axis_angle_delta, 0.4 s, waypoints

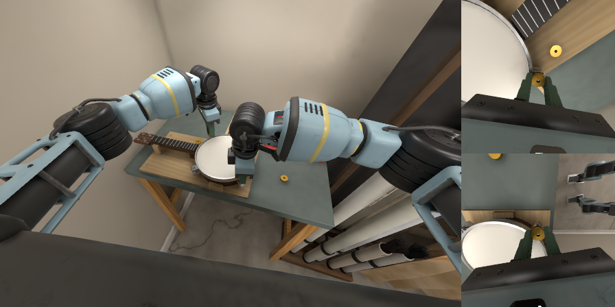R 447 12 75, 1 0 -100, -100 -8 -1, 24. L 640 158 75, 0 0 -100, 85 53 0, 24. Base. Camera 164 10 502, 65 9 -75, 14 -99 0

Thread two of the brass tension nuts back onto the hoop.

right position: 0.0 0.1 -0.2; rotation: 0.00 0.00 -1.00 55.1; gripper: 1.5
left position: 0.0 0.0 -0.3; rotation: 0.00 0.01 -1.00 43.9; gripper: 1.4
base: 0.1 0.0 0.0
